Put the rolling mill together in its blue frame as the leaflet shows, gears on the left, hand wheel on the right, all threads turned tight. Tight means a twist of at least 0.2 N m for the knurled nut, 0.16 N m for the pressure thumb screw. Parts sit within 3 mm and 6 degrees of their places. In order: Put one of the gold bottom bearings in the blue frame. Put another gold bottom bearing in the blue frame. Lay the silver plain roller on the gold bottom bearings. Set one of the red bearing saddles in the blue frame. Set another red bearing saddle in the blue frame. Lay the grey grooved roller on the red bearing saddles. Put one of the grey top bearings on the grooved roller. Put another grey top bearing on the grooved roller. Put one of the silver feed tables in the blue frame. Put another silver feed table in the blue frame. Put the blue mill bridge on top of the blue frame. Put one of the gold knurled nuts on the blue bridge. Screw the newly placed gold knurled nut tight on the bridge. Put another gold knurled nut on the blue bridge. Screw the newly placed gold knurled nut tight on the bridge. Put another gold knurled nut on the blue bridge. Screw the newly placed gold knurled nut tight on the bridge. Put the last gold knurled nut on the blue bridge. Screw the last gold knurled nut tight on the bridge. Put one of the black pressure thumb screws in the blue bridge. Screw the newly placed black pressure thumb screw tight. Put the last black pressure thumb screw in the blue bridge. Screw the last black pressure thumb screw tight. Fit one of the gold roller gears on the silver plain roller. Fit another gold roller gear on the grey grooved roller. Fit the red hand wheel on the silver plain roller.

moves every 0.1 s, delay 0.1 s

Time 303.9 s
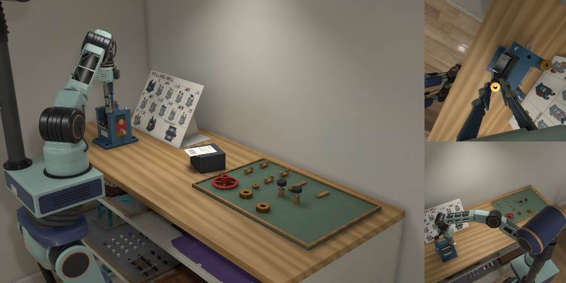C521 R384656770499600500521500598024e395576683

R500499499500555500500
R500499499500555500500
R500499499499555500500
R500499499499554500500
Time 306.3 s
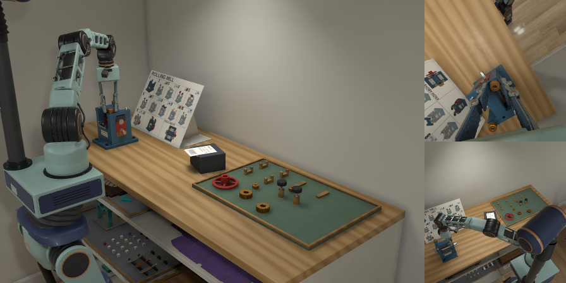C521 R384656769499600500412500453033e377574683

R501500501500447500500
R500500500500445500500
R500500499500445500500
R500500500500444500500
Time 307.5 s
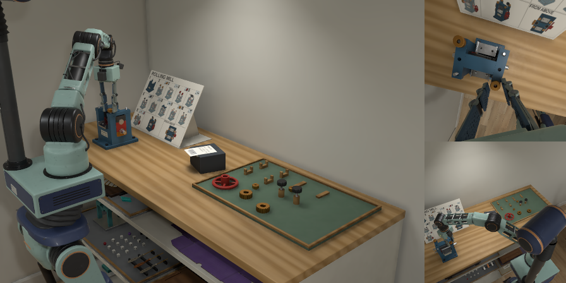C521 R384656770500600500599500485033e388575683

R500500500500445501500
R500500500500445500500
R500500500500445500500
R500500499500446500500
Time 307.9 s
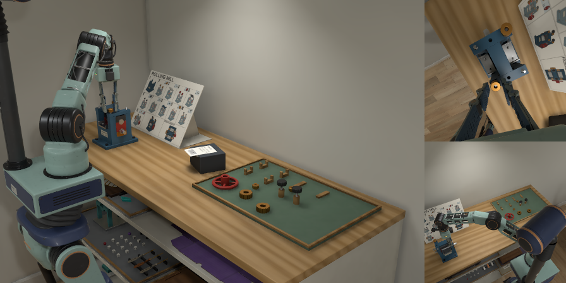C521 R384656769500600500577500564033e392576683

R500500500500445500500
R499501500500445500500
R500501500500445500500
R500500500500446500500
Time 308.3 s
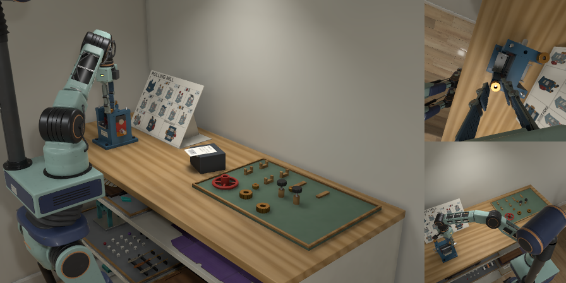C521 R384656769500600500504500600033e395577683

R500499500500445501500
R500500500500445501500
R500500500501445500500
R499500500501449500480
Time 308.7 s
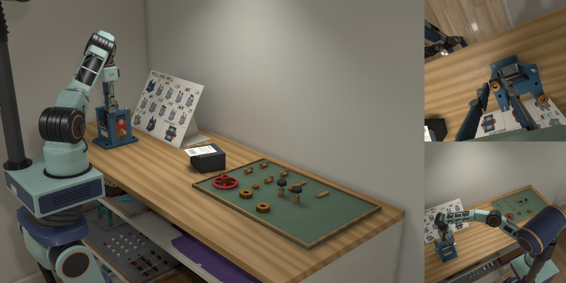C521 R384656769500600500428500570033e399578683

R500500500500468500500
hold
hold
hold
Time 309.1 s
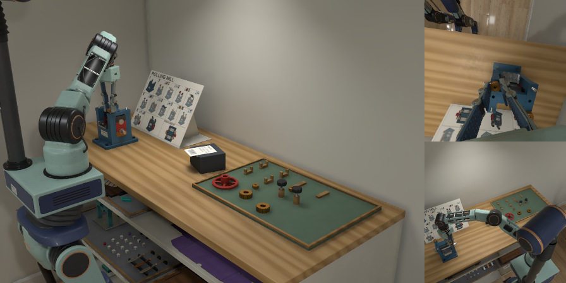C521 R384656769500600500412500547025e400579683

R499500501
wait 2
R499500501500523500500
R499500501500546500500
R499500501500554500500
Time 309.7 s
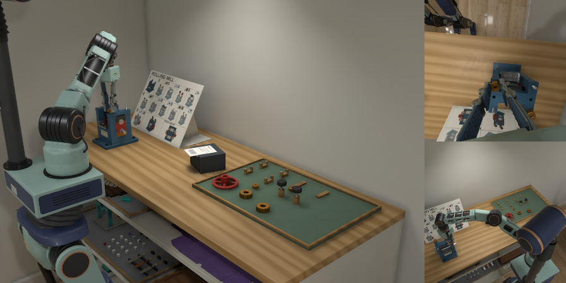C521 R384656769500600500425500567024e398578683

R500500501500555500500
R500500501500555500500
R500500500500556499500e495497499
R500500500500556499500
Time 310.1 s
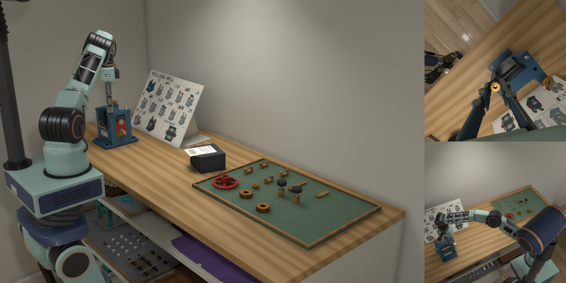C521 R384656769499600500499500600024e396577683

R500500500500555500500
R500500499500555500500
R500500499500556500500
R500500499499555500500
